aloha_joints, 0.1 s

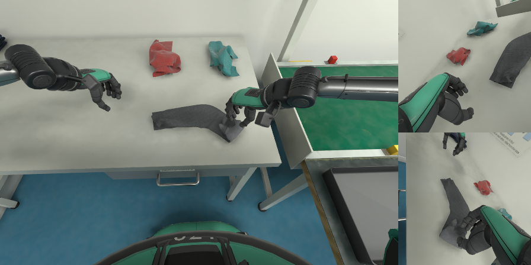R joints 99 64 -117 121 60 -33 28, 439 -140 865, 1 1 -100, 72 69 2, 22, tips 15 29 124, 21 66 126, 4 66 125, -13 66 121, -28 68 110. L joints 94 70 -105 113 63 -43 34, 508 242 895, 0 0 -100, -94 34 0, 36, tips 15 -21 124, 21 -72 125, 4 -73 125, -12 -73 122, -28 -75 109. Torso joints 268. Base. Head -3 52. Camera 117 -4 1308, 54 -3 -84, -5 -100 1
[1.648, 1.228, -1.831, 1.964, 1.094, -0.743, 0.600, 0.38, 0.015, -0.021, 0.124, 0.021, -0.072, 0.125, 0.004, -0.073, 0.125, -0.012, -0.073, 0.122, -0.028, -0.075, 0.109, 1.727, 1.114, -2.041, 2.118, 1.055, -0.581, 0.481, 0.23, 0.015, 0.029, 0.124, 0.021, 0.066, 0.126, 0.004, 0.066, 0.125, -0.013, 0.066, 0.121, -0.028, 0.068, 0.110, 0.268, 0.000, 0.000, 0.000, -0.051, 0.901]

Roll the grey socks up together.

[1.648, 1.228, -1.831, 1.965, 1.094, -0.743, 0.600, 0.38, 0.015, -0.021, 0.125, 0.021, -0.073, 0.125, 0.004, -0.072, 0.125, -0.012, -0.073, 0.122, -0.028, -0.075, 0.109, 1.706, 1.192, -2.055, 2.151, 1.022, -0.517, 0.446, 0.33, 0.015, 0.024, 0.124, 0.021, 0.071, 0.126, 0.004, 0.071, 0.125, -0.013, 0.071, 0.121, -0.028, 0.073, 0.110, 0.268, 0.000, 0.000, 0.000, -0.053, 0.901]
